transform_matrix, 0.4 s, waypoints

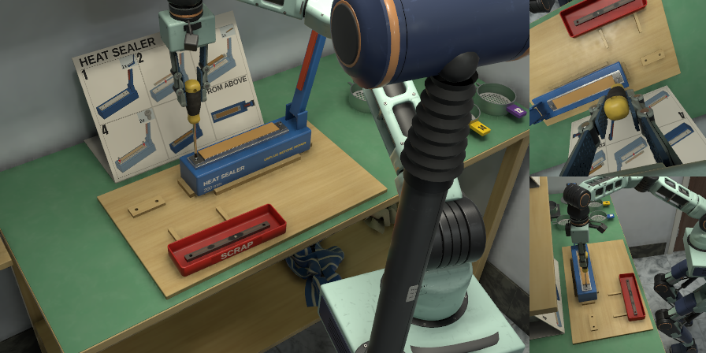R 565 270 1019, 0 0 -100, -12 99 0, 31. Camera -561 508 1806, 70 -25 -66, -32 -95 2
matrix: -0.992 -0.124 0.002 0.565 -0.124 0.992 -0.002 0.270 -0.001 -0.002 -1.000 1.019; gripper: 0.031

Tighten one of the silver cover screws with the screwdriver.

matrix: -0.969 0.248 0.002 0.565 0.248 0.969 -0.003 0.269 -0.003 -0.002 -1.000 1.015; gripper: 0.000
